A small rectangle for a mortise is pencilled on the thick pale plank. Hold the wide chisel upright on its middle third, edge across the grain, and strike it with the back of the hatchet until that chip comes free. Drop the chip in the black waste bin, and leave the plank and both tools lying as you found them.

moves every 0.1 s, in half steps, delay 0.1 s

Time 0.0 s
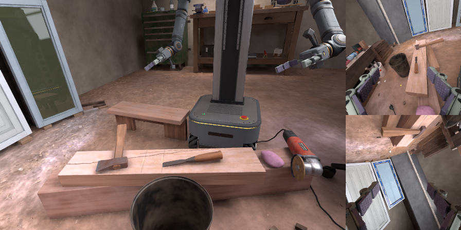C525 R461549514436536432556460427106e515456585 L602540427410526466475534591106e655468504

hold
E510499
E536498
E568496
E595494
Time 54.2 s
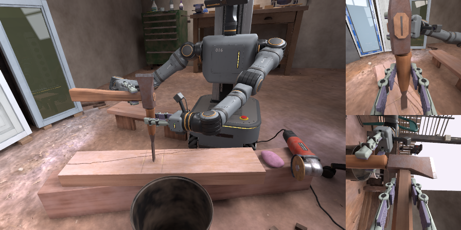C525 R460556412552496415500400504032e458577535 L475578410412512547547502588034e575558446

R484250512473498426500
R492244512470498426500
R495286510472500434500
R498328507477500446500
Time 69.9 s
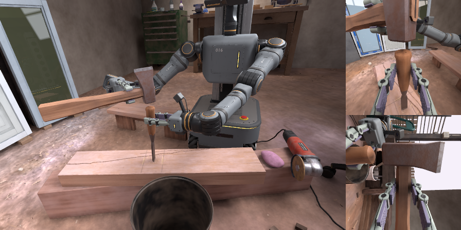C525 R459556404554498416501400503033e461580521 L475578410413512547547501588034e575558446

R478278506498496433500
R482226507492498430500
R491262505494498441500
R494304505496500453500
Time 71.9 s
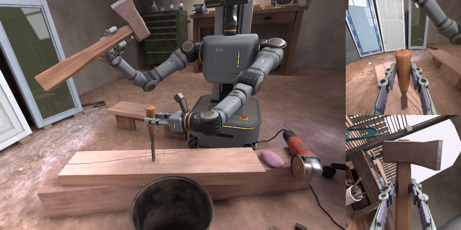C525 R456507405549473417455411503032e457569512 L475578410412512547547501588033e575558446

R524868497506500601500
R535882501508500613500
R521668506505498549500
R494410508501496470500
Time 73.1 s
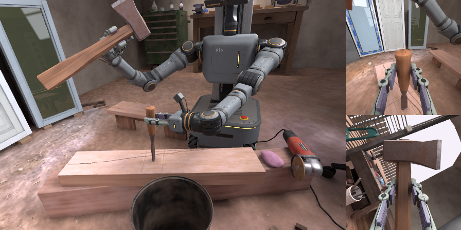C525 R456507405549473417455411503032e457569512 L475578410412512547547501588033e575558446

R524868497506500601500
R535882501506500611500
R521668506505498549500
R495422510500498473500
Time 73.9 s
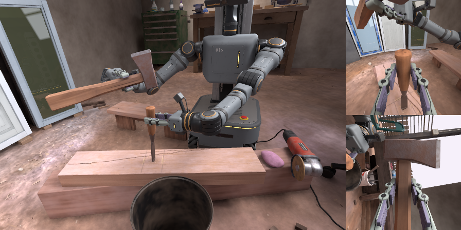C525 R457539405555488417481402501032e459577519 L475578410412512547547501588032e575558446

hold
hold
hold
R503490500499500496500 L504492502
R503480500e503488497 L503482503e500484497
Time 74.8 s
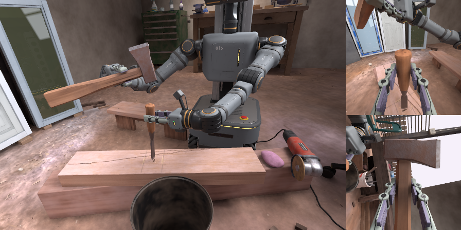C525 R457533405555487417479402502032e459571519 L475573409412512547547501588032e575552446

R503428500e500440494 L504432505e501446502
R503432503e502440496 L504434505e500442500
R503434503e502442496 L504436505e502440499
R503436503e502444496 L504438502e500438497
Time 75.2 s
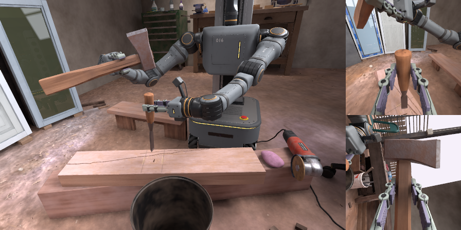C525 R457523405555487417479402501032e459561519 L475562410412512547547501588032e575544446

R503438500e502446496 L504440505e500442497
R503438500e502446496 L504440502e500440497
R503438500e502446496 L504440505e500442497
R503444503e503446497 L504446505e500436497
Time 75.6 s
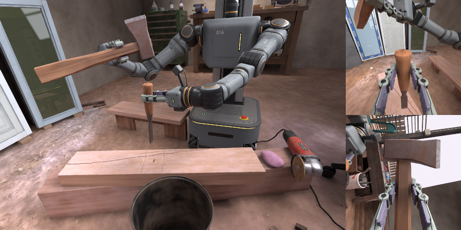C525 R457514405555487417479402501032e459552519 L475553409412512547547501588032e575535446

R503456503e503454500 L504458505e500436494
Le500454494
hold
hold
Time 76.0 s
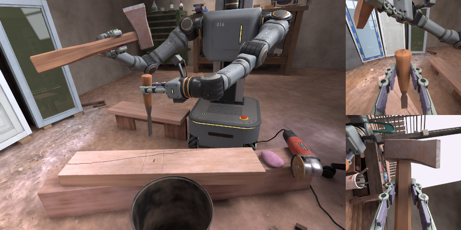C525 R457508405555487417480402502032e459546519 L475548410412512547547501588032e575528446

hold
hold
R512494495507510505500 L508508501501496502500
R518500490514520507500 L511524498501494502500
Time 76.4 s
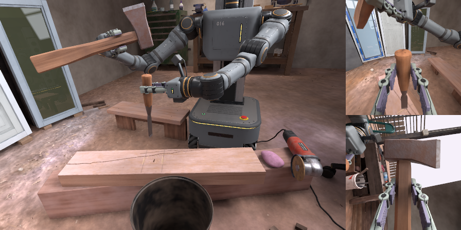C525 R457508405554488417480402501032e459546520 L475548409412512547547501588032e575528446

R524506485519530510500 L516540494503490503500
R524512485520536511500 L516546491503488503500
R522516489518540511500 L516552491504488502500
R522520494516544510500 L516554491504488502500
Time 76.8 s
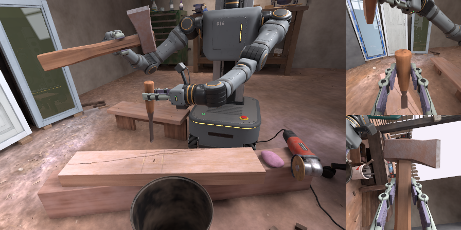C525 R460511402537502407486401492032e459547524 L477556408410510541542500591032e577534448

R521524500509546508500 L516554491504488502500
R522528504507546508500 L516554491503486503500
R521530509501546507500 L513552494501486502500
R516532512495546507500 L509548495501486502500
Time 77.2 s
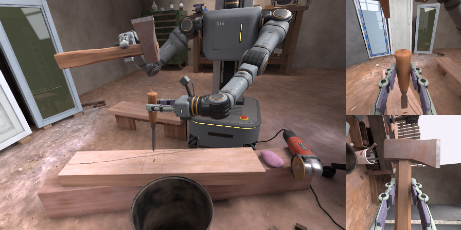C525 R463517402510509401488401490032e464553527 L479565406407508535535499594032e579539449

R511532519490546506500 L504542499503488500500
R508534525485546505500 L502540499503488500500
R507536536483546502500 L500538500502488499500
R508538546482546497500 L500536500500488500500
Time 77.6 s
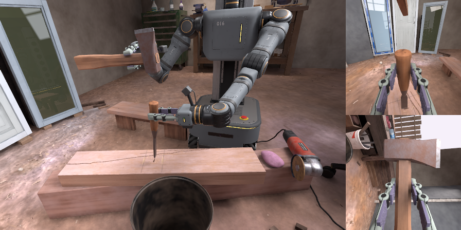C525 R464524405483503402489401498032e478566529 L479573405405508529529498596032e580541450

R509544559481544493500 L498526501500490500500
R511548567481542490500 L498518504
R511546567481536490500 L500510503500496500500
R511538559485528492500 L500506503500496500500
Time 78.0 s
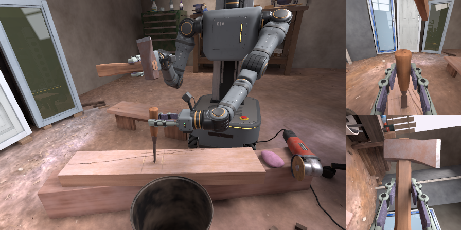C525 R465531413462496408486401510032e495574533 L478577405403508525524498597032e580542451

R509524540
R506510522496508498500
L503500503
hold
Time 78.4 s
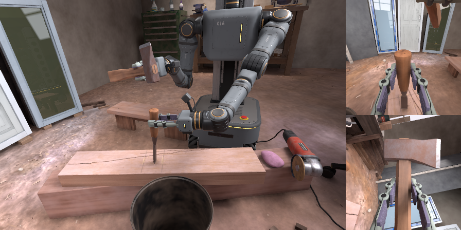C525 R466535420453493412485402516032e511578539 L478578405403508523523497597031e580542451

hold
hold
R503494500497500500500
R503488500
R507458499493500498500
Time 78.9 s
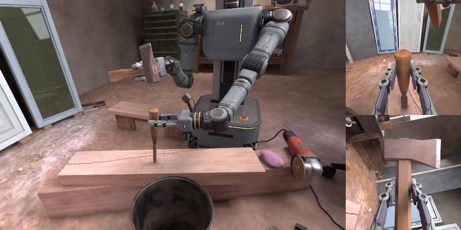C525 R466536420452493412485402516032e512578539 L478578405403508523523497597031e580542451

R510418499488498495500
R516360497480496489500
R521322497475496487500
R524322497474496488500
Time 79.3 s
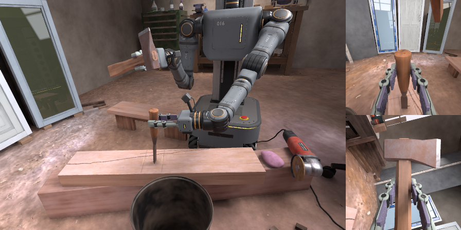C525 R468519419453489413480405523032e512578528 L478578405403508523523497597031e580542451

R520374499
R504536502509498511500
R485710505543502531500
R477854498581506554500 L503498503499500498500
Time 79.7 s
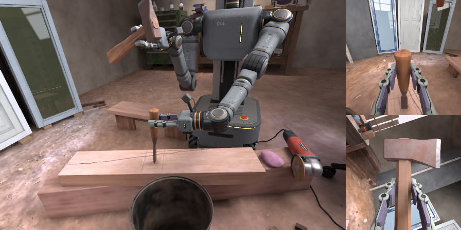C525 R469516419454488412483404522032e513577526 L478578405403508523523498597031e580542451

R479892494599508562500
R496694501550504530500
R508432512481496485500
R512292516452492460500
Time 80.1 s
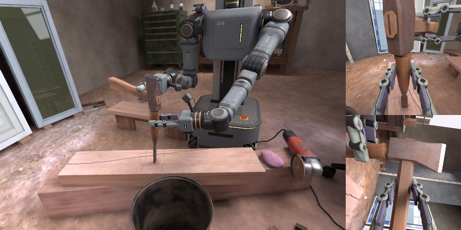C525 R467554418452505413502400493033e517578542 L478578405403508523523498597031e580543452

R516228510442492460500
R521256506449494465500
R518300500458496473500
R514342498467498481500
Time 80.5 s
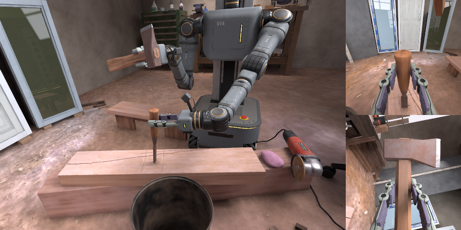C525 R469515419454489412482404521032e512577526 L478578405403509523523498597031e580543452

R511392498477498488500
R498540501507500508500
R485704505541504528500
R477848498579506551500
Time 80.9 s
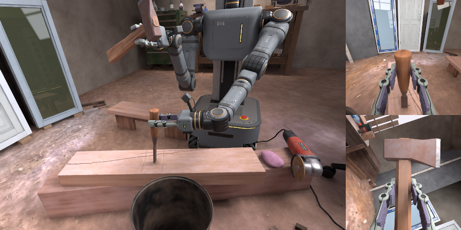C525 R469515419454488412482404522032e512577525 L478578405403509523523498597031e580543452

R479900494598508564500
R493718501556504534500
R506456510485498489500
R513298515453494461500
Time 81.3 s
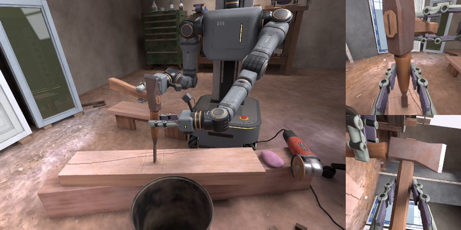C525 R467555418452505413503400493034e517578542 L479578405403509523523498597031e580543452

R516230510442492460500
R521248506447494467500
R518294503456496474500
R516336500465496481500
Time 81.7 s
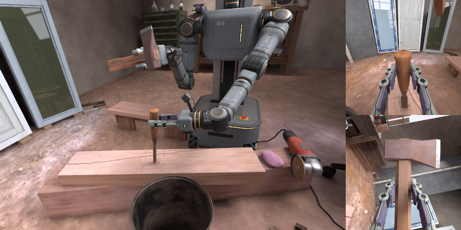C525 R469516419454490412482404521032e513577526 L478578405403509523523498597031e580543452

R513382499473498487500
R500524500504500505500
R486690502538502525500
R477838498576506548500
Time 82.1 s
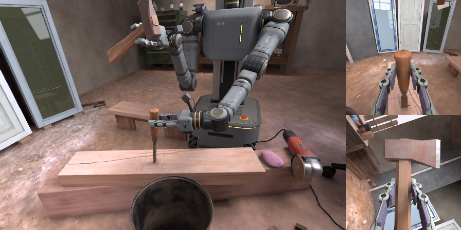C525 R469513419454488412482404523032e513577524 L478578405403509523523498597031e580543452

R478904496599508562500
R493742501563504538500
R506482510493498495500
R504362517474496467500
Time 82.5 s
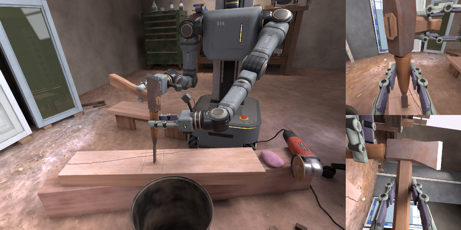C525 R467555418452501412508400495034e518578542 L479578405403509522522498597031e580544452

R504354510471496472500
hold
R503468503495498494500
hold
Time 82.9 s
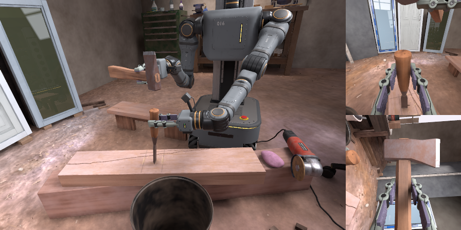C525 R467538420454499411493400505032e512578539 L478578405403509523523498597031e580543452

hold
hold
R506454500490500495500
R511412501480500489500
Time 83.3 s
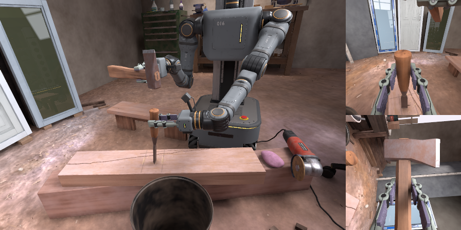C525 R467537420454498411492401506032e511578539 L478578405403509523523498597031e580543452

R516352500466498482500
R520316501459498477500
R520316501459496477500
R515366502470498484500
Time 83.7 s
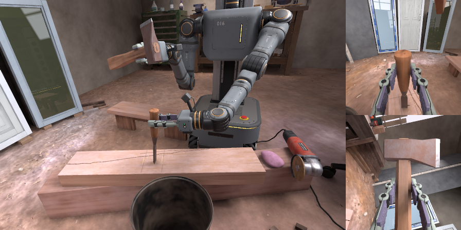C525 R469512420454487412481405524032e514577523 L478578405403509523523498597031e580543452

R500532503504500505500
R484708503541502528500
R475854495581506551500
R478890493598508561500
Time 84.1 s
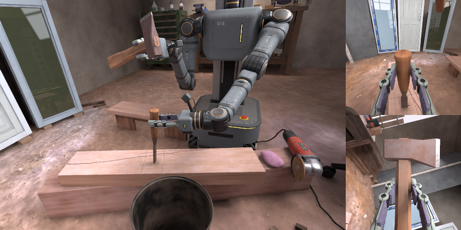C525 R468532419454494411491401511032e513578536 L478578405403509523523498597031e580543452

R493692501552504529500 L503498503
R508432512480498486500
R514290517452494463500
R518226511440494462500 L500498503
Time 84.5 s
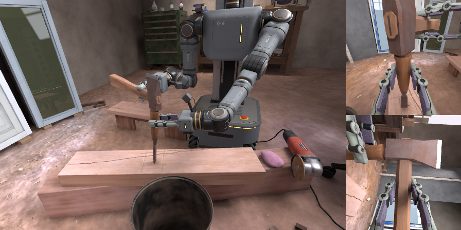C525 R467544419453500412496400502033e515578540 L478578405403509523523498597031e580543451

R522252507447494467500
R520298501456496474500
R516340500466496482500
R513392499475498490500
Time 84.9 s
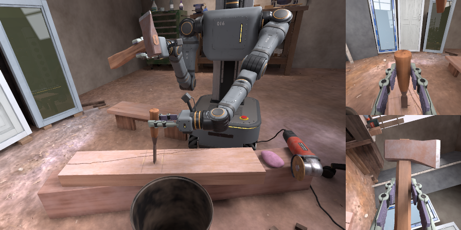C525 R470509420453486413479406527032e515577521 L478578405403509523523498597031e580543452

R498540501507500508500
R484706503542504527500
R475848495580506550500
R477898491601508561500
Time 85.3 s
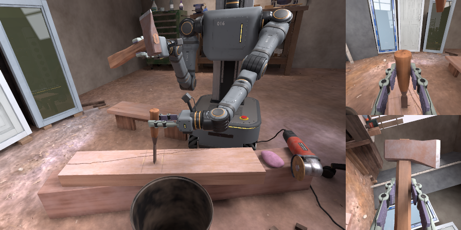C525 R469522419453490412486403518032e514577526 L478578405403509523523498597031e580543452

R492716499556504534500
R508454512485498489500 L503498503
R510304518460494458500
R515232511445492458500
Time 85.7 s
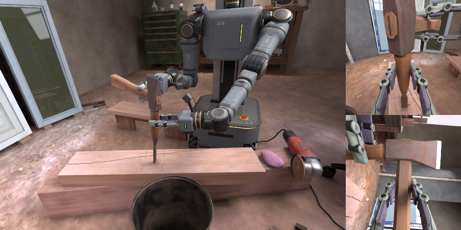C525 R467551419452502412500400498033e519578543 L478578405403509523523498597031e580543452

R519250507450494467500
R520294501458496473500
R516336500463498482500
R513382499473498487500
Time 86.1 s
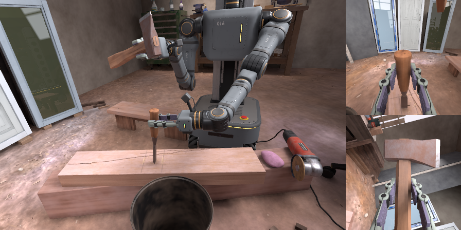C525 R470509420453486413479406526032e515577521 L478578405403509523523498597031e580543451

R501526502502500506500
R484690503538502525500
R476838497576506548500
R475904493601508561500
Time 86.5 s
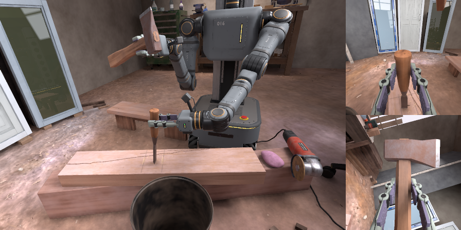C525 R468528419454493412489402513032e513578534 L478578405403509523523498597031e580543452

R490740498564504537500
R506478510492498494500
R510314518462494459500
R514238509446494457500
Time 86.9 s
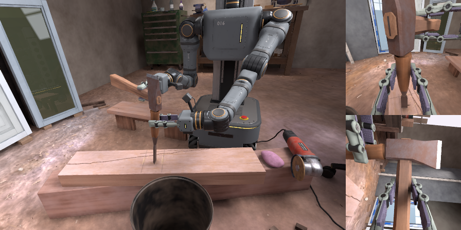C525 R467552419452502412501400497033e518578543 L478578405403509523523498597031e580543452

R519246507449494465500
R520290501458496473500 L503498503
R517332501462496480500
R514374501470498487500
